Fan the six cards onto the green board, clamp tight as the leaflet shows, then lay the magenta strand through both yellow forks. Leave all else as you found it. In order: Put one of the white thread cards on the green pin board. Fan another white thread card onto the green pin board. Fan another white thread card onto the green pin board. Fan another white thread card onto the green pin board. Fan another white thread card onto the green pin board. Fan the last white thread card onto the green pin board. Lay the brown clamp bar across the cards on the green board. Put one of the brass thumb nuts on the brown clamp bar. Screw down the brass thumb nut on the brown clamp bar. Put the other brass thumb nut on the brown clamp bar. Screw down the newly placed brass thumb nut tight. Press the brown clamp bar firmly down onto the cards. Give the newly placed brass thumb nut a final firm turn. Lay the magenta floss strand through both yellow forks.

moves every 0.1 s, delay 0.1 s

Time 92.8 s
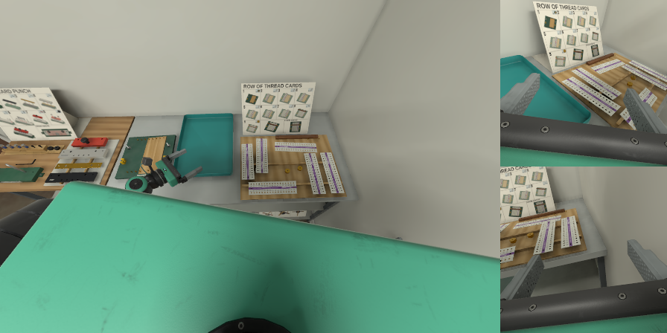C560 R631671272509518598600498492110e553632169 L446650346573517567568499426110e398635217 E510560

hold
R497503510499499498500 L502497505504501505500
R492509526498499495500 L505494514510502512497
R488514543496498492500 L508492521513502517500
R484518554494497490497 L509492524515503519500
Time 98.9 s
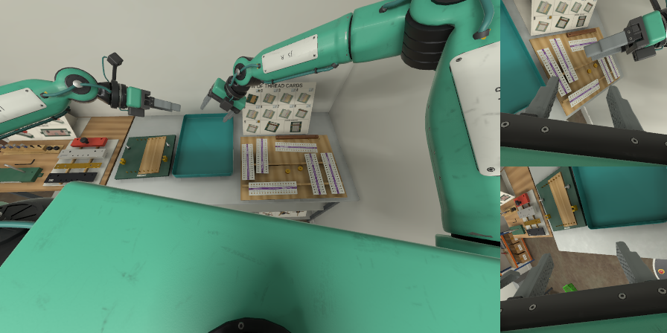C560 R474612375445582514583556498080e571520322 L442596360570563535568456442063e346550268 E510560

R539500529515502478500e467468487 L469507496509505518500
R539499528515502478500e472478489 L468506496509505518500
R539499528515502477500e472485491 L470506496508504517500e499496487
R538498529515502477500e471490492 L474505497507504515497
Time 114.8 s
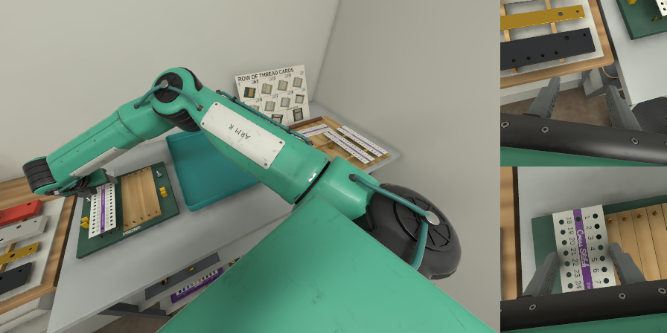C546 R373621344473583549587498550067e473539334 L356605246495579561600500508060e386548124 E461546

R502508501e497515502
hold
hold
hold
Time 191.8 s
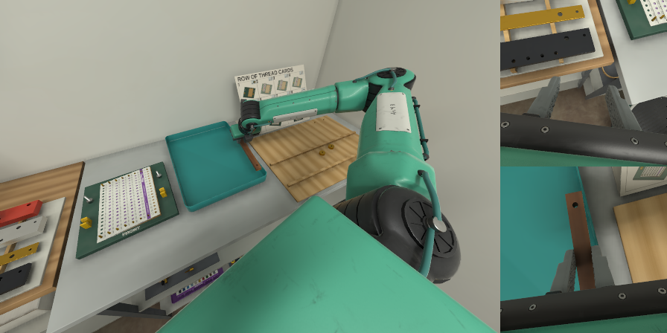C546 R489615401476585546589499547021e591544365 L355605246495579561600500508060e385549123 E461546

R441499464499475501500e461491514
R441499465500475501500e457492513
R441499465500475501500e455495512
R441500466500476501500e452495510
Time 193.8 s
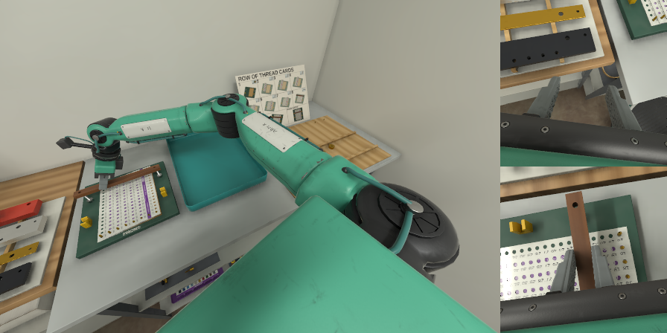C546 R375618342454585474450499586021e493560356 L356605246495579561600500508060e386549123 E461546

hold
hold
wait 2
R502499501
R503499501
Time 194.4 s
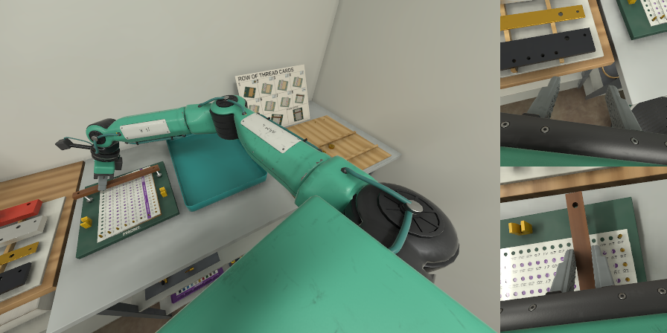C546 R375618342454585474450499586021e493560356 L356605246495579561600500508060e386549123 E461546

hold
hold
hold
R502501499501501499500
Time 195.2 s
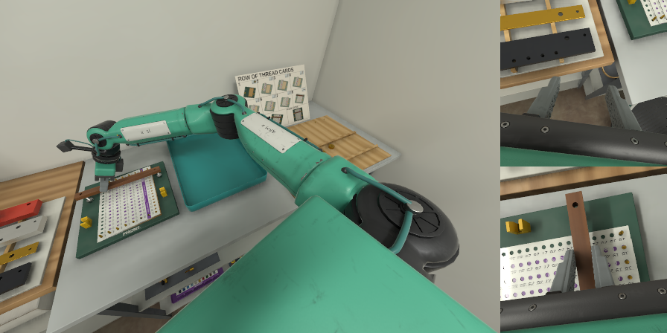C546 R375619342454586476452498587021e493559356 L356605246495579561600500508060e386549123 E461546

R502507500
R502511500
R502516500
R502520500
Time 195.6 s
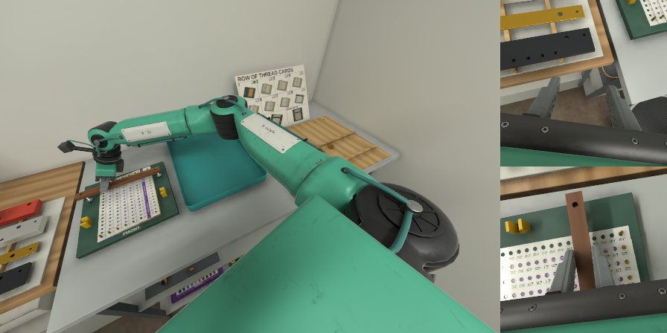C546 R375621342454585476452498587022e492561357 L356605246495579561600500508060e385549124 E461546

R501520500
R501515500
R501511500
hold
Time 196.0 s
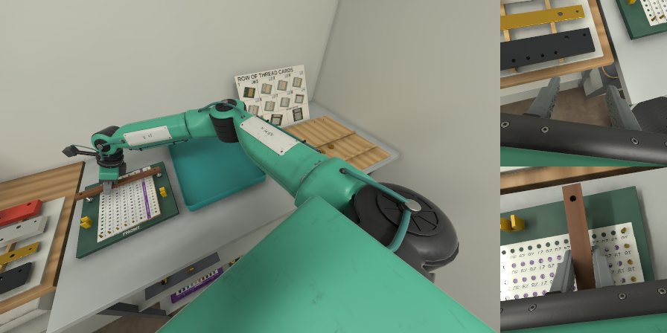C546 R375624342454586477452498588022e492562356 L356605246495579561600500508060e385549124 E461546

hold
R502504500
R502500500
R502497501499499499500
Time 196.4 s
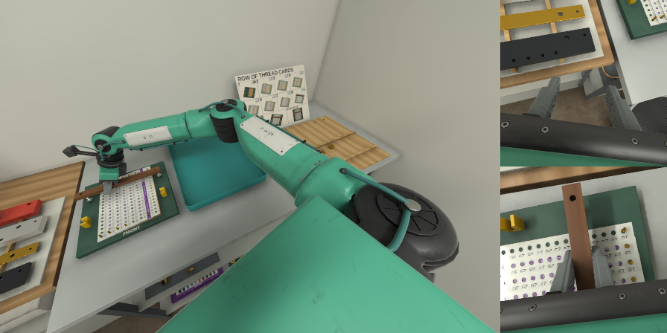C546 R375624342454586476452498588021e493562356 L356605246496579561600500508060e386549124 E461546

R502495501
R502495500499499500500
hold
hold
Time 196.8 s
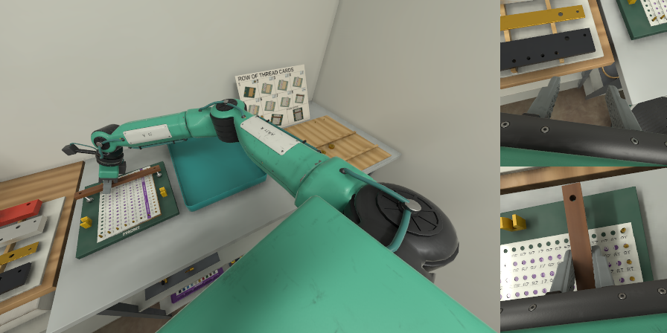C546 R376623342455586475450500587021e493562356 L356605246495579561600500508060e386549123 E461546

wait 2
R501499500
R501500501
R501502501
R502503500
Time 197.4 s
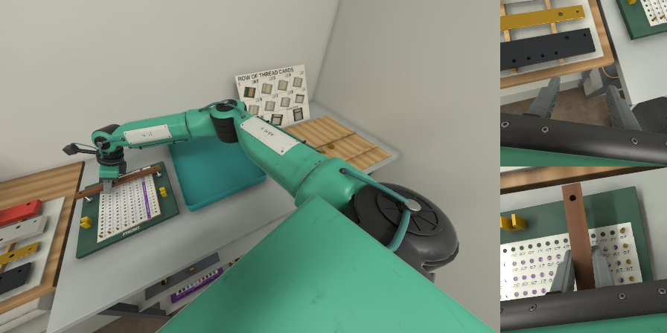C546 R375623342455586475450500587021e492563356 L356605246495579561600500508060e386549123 E461546

R502503499e496501498
R502503500e497500498
R501503500
R501504500
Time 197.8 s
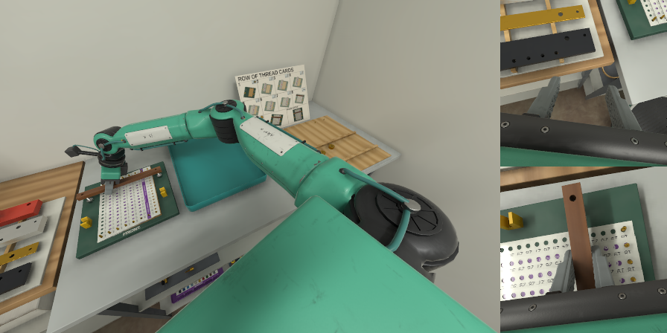C546 R375625342455586475450500587021e492563356 L356605246495579561600500508060e386549123 E461546

R501504500
R502503500
R502501499
hold
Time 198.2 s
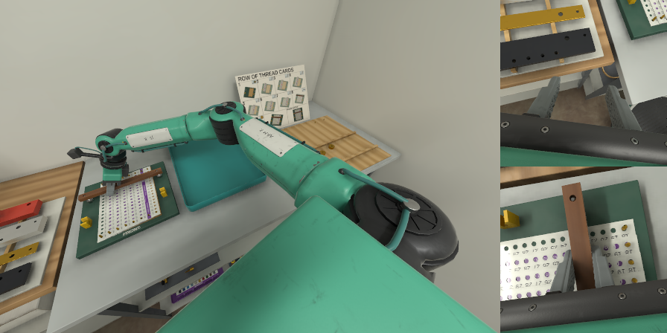C546 R376627342455586475450500587021e492564355 L356605246495579561600500508060e386549123 E461546

hold
R501499500500500500519
hold
hold
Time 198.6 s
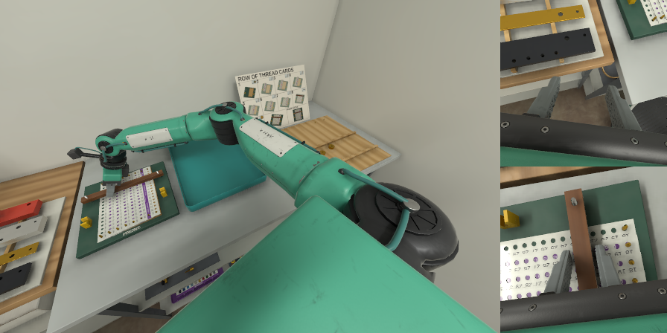C546 R375627342455586475451500587040e492564355 L356605246495579561600500508060e386549123 E461546

hold
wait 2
R502481500
R505465501
R521463506500502499500
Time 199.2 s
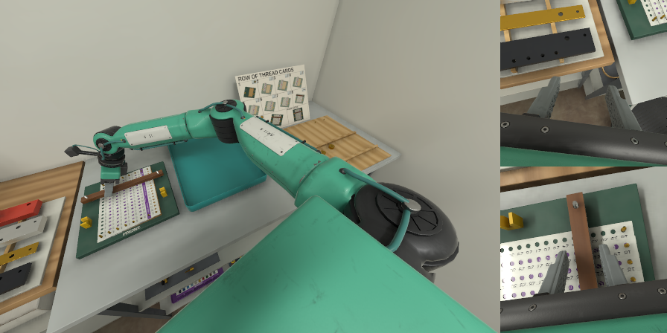C546 R376620342455586475451500587040e493560356 L356605246496579561600500508060e386549123 E461546

R539473511500505497500
R554484517500508496500
R562494519499509496500
R566500520499510495500e555485522
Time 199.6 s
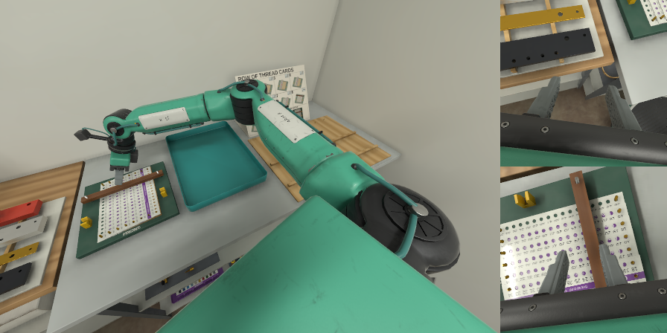C546 R396613349457588479460502592040e512551367 L356605246496579561600500508060e386549123 E461546

R567501520499510495500e557485518
R567500520499509495500e556487514
R568500521499509494500
R568500520499510494500
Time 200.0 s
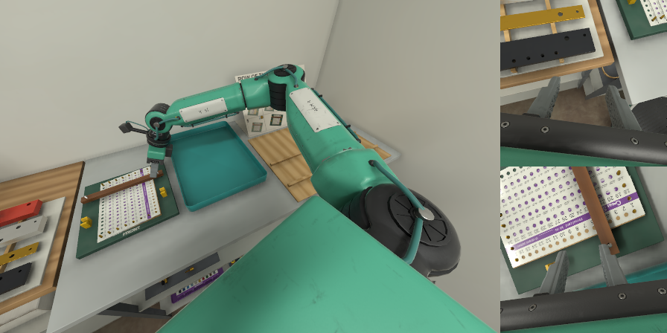C546 R424613357460590484474505596040e537545373 L356605246496579561600500508060e386549123 E461546

R568500520500510495500
R568500520500510495500
R567500520499509494500
R567501520499509494500e556499493
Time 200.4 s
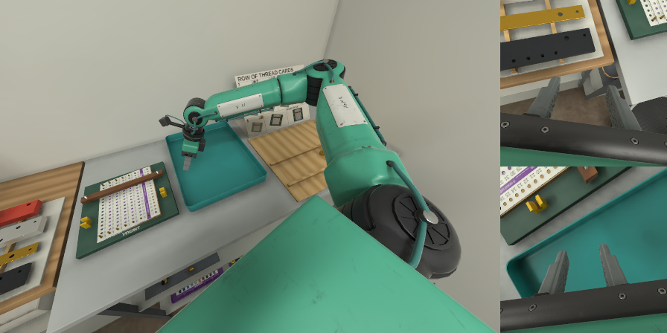C546 R452613366465593489488507599040e562544373 L356605246495579561600500508060e385549123 E461546

R567500521499510495500e557500489
R568500521499510495500e558501485
R568500520499510494500
R567500520500510494500
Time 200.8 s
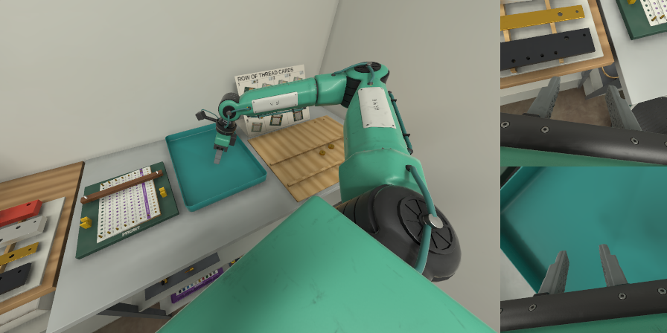C546 R480613374470595493503508600040e587544367 L355605246496579561600500508060e385549123 E461546

R567501520500510495500
R567501520499510495500
R567501520499510494500
R567500521500509494500
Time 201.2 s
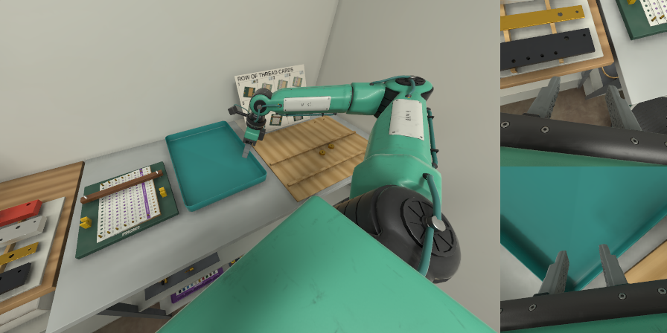C546 R507613383476597496518508598040e609550356 L355605246495579561600500508060e385549123 E461546

R567500521500509495500
R567500520500510495500
R568500520500510494500
R568500520499510494500
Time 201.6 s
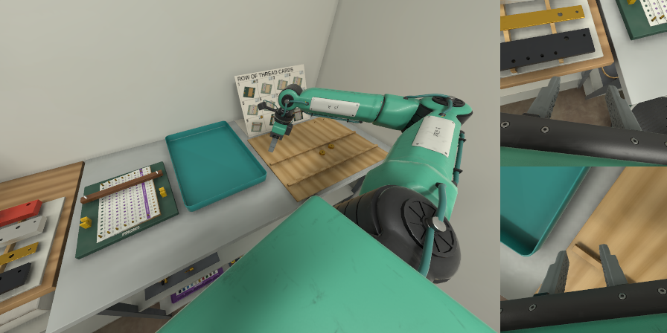C546 R535613391482598499532507594040e624557343 L355605246495579561600500508060e385549123 E461546

R568499520499510494500
R567500520500510494500e518514474
R567500520500510495500
R567500520500510495500
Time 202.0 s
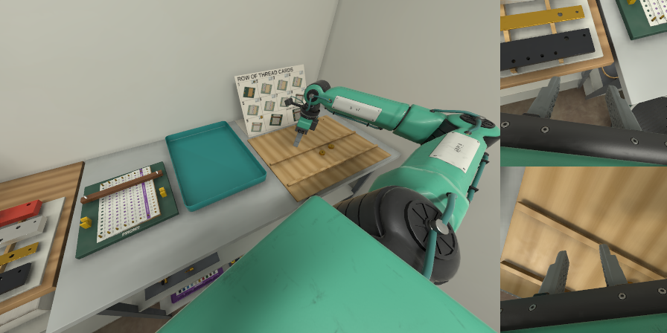C546 R563614400489599500546505589040e633563331 L355605246495579561600500508060e385549123 E461546

R569500520500510494500
R567499520500510494500e507506488
R565500519500509495500e505505491
R558503516500509495500e503505494
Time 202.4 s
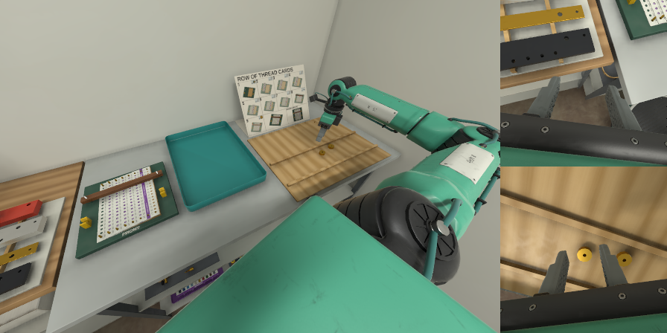C546 R591614408496600500559502581040e636565325 L355605246495579561600500508060e385549124 E461546

R547507513500508495500
R530514508
R515518503
R505512500
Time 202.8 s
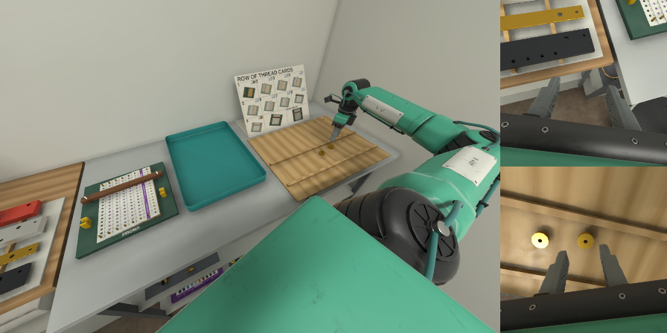C546 R605620412500600500564500577040e637566324 L355605246495579561600500508060e384549123 E461546

R501503500
R500499500
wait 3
R500499498
R499499498
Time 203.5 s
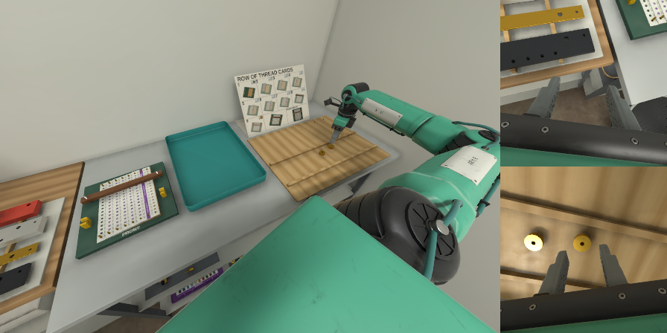C546 R605621412500600500564500577040e637566324 L355605246495579561600500508060e385549123 E461546

hold
hold
hold
R500509499
R500518498
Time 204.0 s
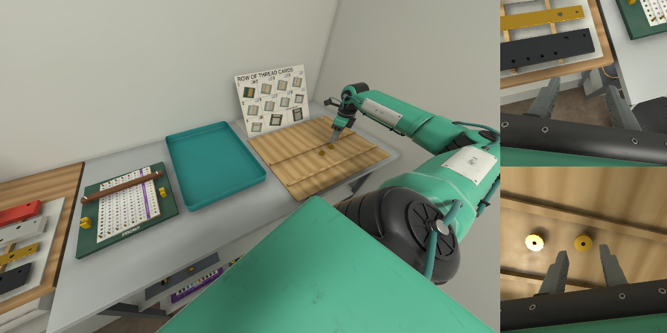C546 R605621412500600500564500577040e637566324 L355605246495579561600500508060e385549124 E461546

R500520498
R500517499
R501514499
R501512499
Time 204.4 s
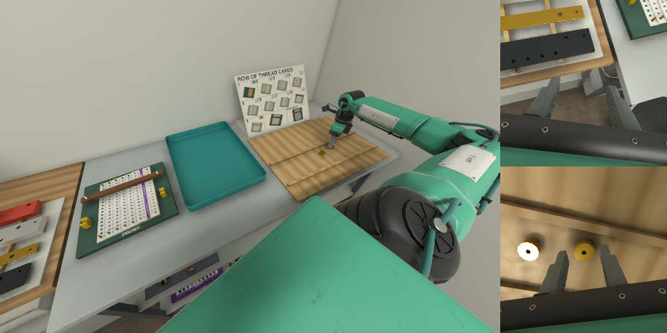C546 R605630411500600500564500577040e637565325 L355605246495579561600500508060e385549123 E461546

R500507499e499504501
Re499502502
hold
R501499498500500500476
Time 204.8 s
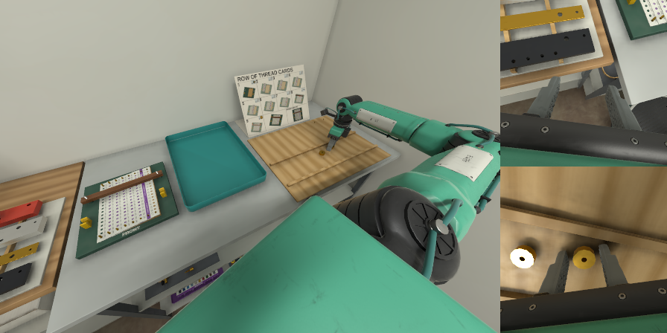C546 R605632411500600500564500577040e637565325 L355605246495579561600500508060e384549123 E461546

hold
hold
hold
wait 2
R500482500
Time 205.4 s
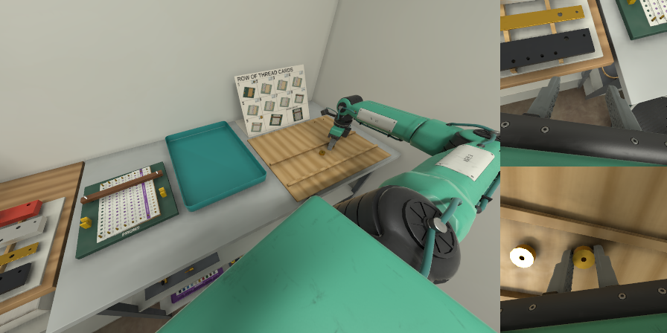C546 R605632411500600500564500577027e637565324 L355605246495579561600500508060e385549123 E461546

R499465500
R495456498500499500500e500503499
R488457495499496500500
R470470492499485500500
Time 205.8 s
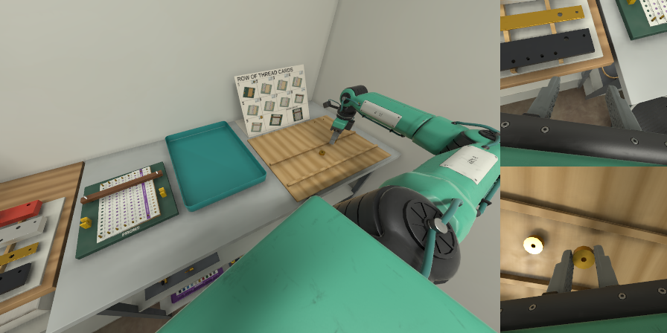C546 R604619411500600500563500577027e637566324 L355605246495579561600500508060e384549124 E461546

R451486487500474500500
R441495484500468500500
R438497483500468500500e489493518
R438499483499468501500e486493521
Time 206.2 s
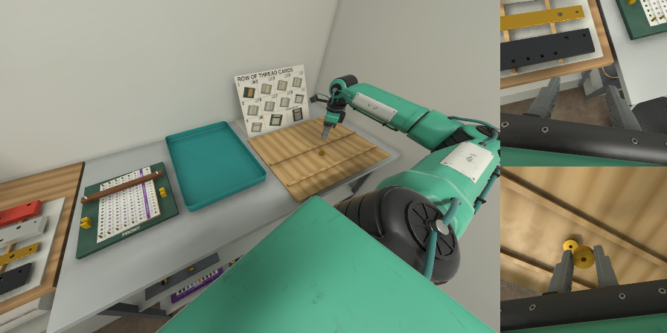C546 R583613406501600500530500595027e634563330 L355605246495579561600500508060e385549124 E461546

R438499483499468501500
R438499483500468501500
R438500483500468501500
R438499483500468501500
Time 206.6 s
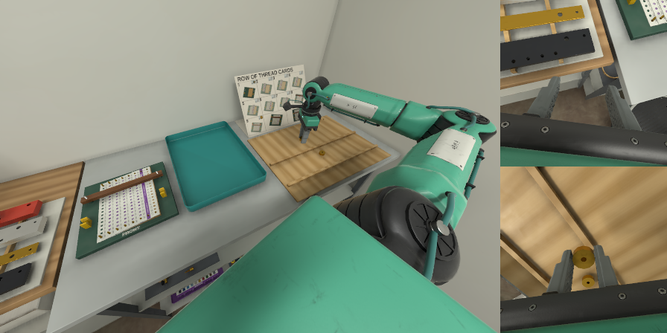C546 R557613399501600500483500599027e626558341 L355605246495579561600500508060e385549123 E461546

R438499483500468500500
R438499483499468500500
R438499484499468501500e460481532
R439499484500468501500
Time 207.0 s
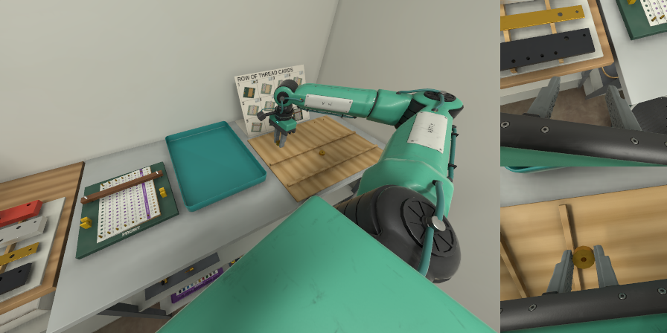C546 R530613393501600500440501580027e611551354 L355605246495579561600500508060e385549123 E461546

R439498484500469501500
R439499483500468501500
R439500483500468501500
R439499484500469501500e443489522
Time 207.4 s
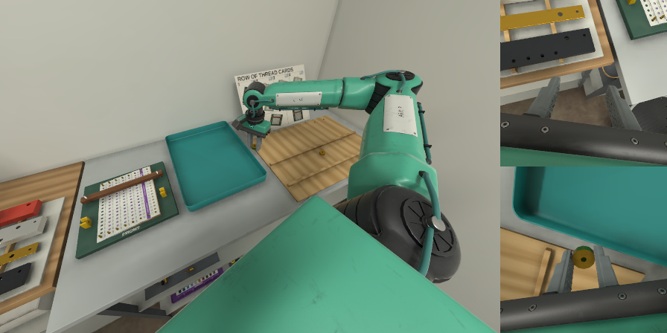C546 R503613386500600500410500543027e590545366 L355605246495579561600500508060e385549123 E461546

R439499484500469500500e441489519
R439499484500468501500e440492515
R440499484500468501500
R440499484500469501500
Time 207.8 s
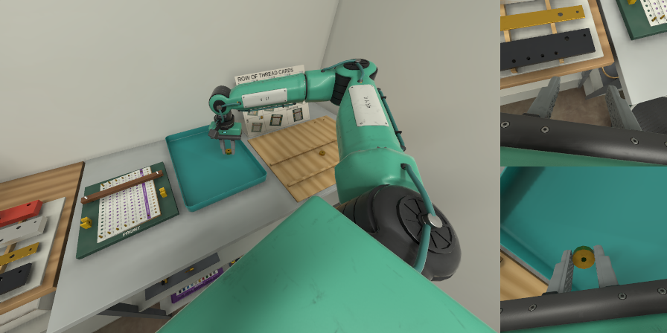C546 R477613379501600500400501497027e565542373 L355605246495579561600500508060e385549123 E461546

R439499484500469501500
R439499485500468501500e438501500
R439499485500468501500e438502496
R439499484500468501500e437504492
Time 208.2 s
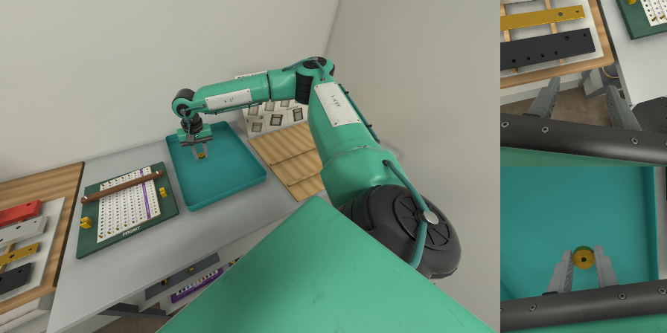C546 R450613373501600500412500452027e538542373 L356605246495579561600500508060e385549123 E461546

R440499484501469501500e439504488
R441499485501469501500
R444499486501470501500
R456499489500476501500
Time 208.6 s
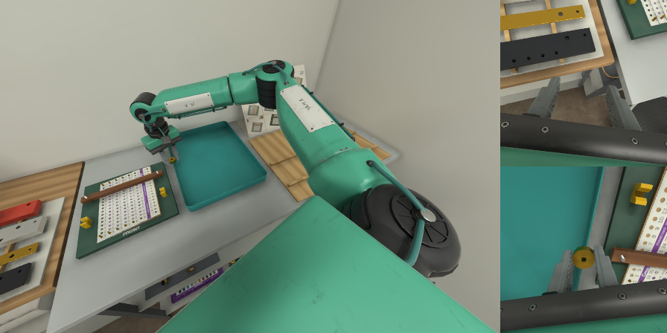C546 R424613366500600500443500418027e513544367 L356605246495579561600500508060e386549123 E461546

R469498493500483501500
R485499497
R496499499501498500500
hold
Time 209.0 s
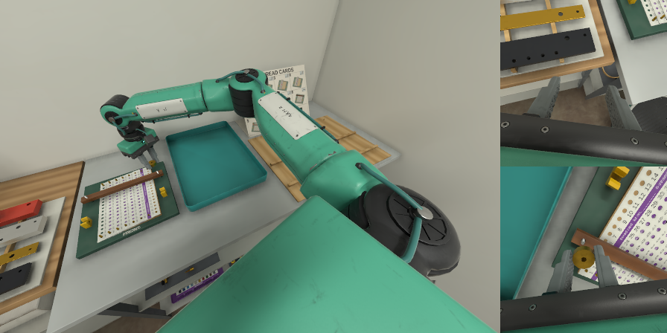C546 R412613363500600500461500408027e505546363 L356605246495579561600500508060e386549123 E461546

hold
hold
hold
R503499500
R503499501
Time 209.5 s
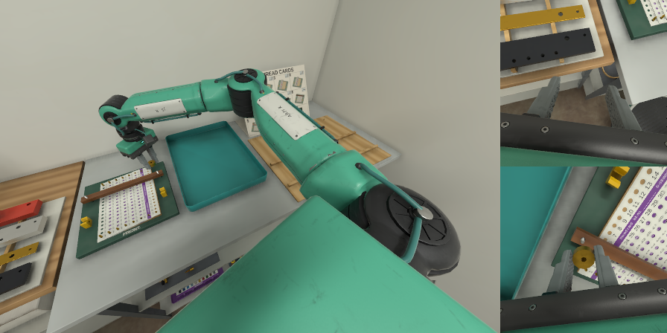C546 R412613363500600500462500408027e505546363 L356605246495579561600500508060e386549123 E461546

R503499501
hold
hold
hold
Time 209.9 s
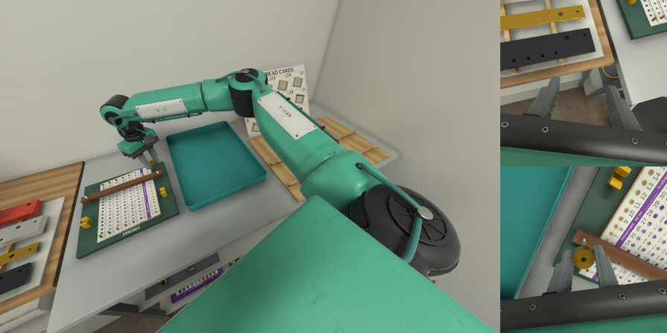C546 R413613364500600500462500408027e505546363 L356605246495579561600500508060e386549123 E461546

R502506500
R502513500499500500500
R502516500
R502513500
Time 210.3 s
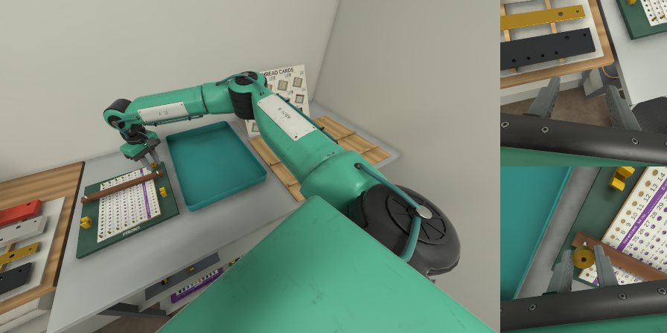C546 R413617364501600499462500408027e505549363 L356605246495579561600500508060e386549123 E461546

R502508499
R502504499
R501503500
R501504500
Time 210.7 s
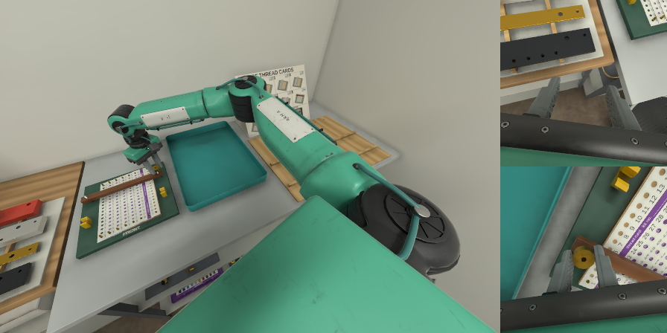C546 R413621364501600500462500408027e505550364 L356605246495579561600500508060e386549123 E461546

R501505500
R501507500
R501508500
R501507500500499500500
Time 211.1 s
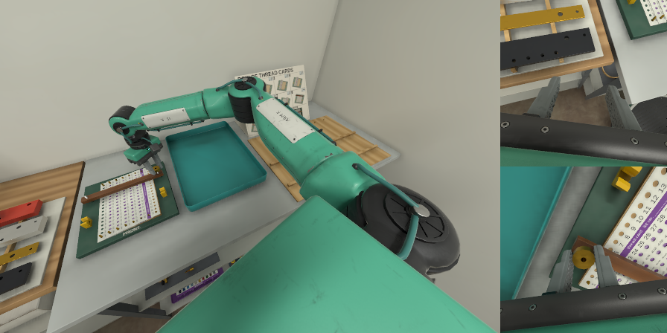C546 R413621364500600500461500408027e505551364 L356605246495579561600500508060e385549124 E461546

hold
hold
hold
hold
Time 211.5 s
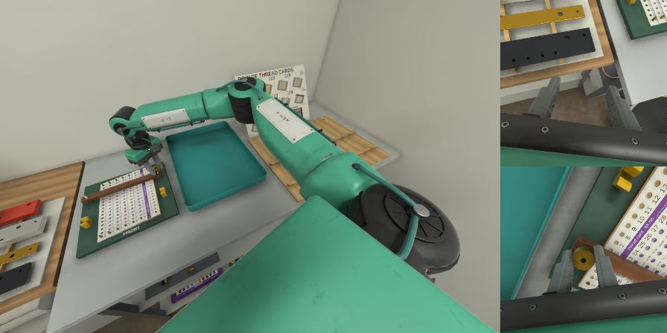C546 R413622364500600500462500407027e505551364 L356605246495579561600500508060e385549124 E461546

R502503499
R502502500
hold
R501502499
R501501498
R501501499
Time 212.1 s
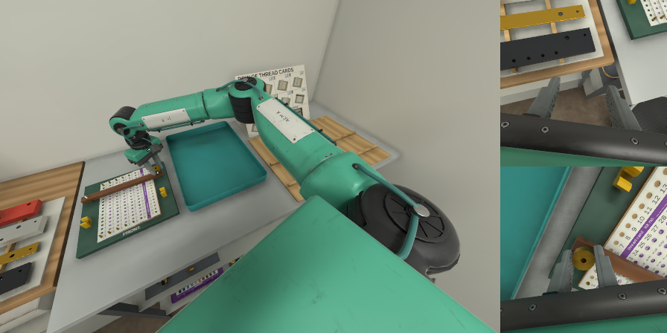C546 R413621364500600500462500407026e505551364 L356605246495579561600500508060e386549123 E461546

R500501501
R501500500
R502500499
hold
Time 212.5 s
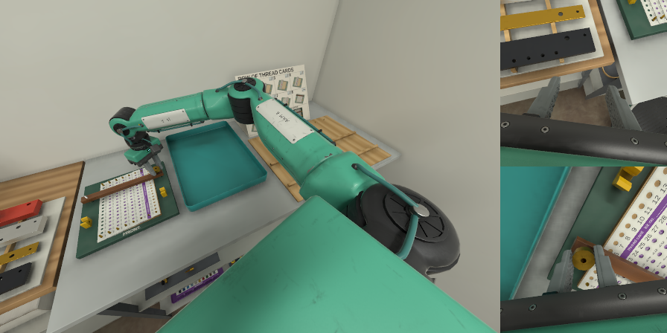C546 R413622364500600500462500407026e505551364 L356605246495579561600500508060e386549123 E461546

R501501499
hold
R501501499
R502501500
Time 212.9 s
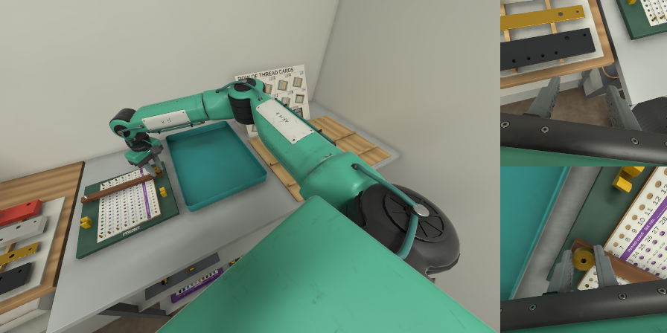C546 R413623363500600500462500407026e505552363 L356605246495579561600500508060e386549123 E461546

R502502500
R502502500
R502503500
R502503500500499500500
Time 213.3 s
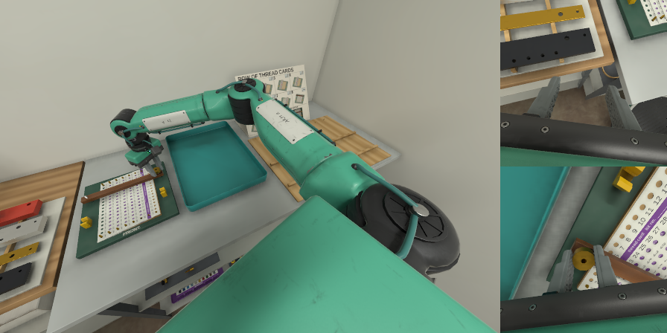C546 R413623364500600500462500407026e505552364 L356605246495579561600500508060e386549123 E461546

R501502500
hold
R501502500501500501500
hold
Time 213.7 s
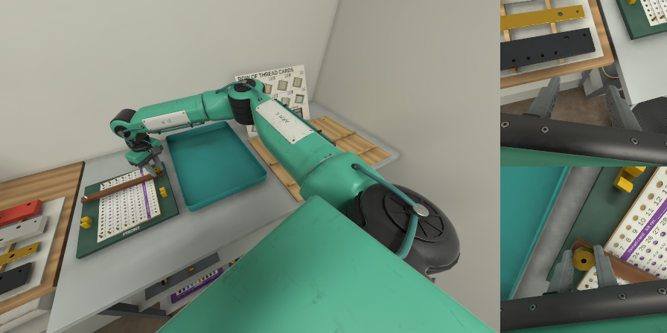C546 R413623364500600500463500407026e505552364 L356605246495579561600500508060e386549123 E461546

R501499500500500500500
hold
hold
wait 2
R501499500500523500500
